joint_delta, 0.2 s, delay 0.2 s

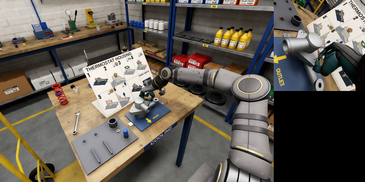R joints 73 58 72 88 -35 42 -34, 557 -140 66, 2 2 -100, 88 47 3, 3, tips 15 27 90, 15 49 91, 5 37 55. Torso joints 513. Base. Camera 96 263 583, 65 -48 -59, -63 -78 -6

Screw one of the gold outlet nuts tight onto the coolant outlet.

R498504495503497493498497t500504499i501497499m500500500
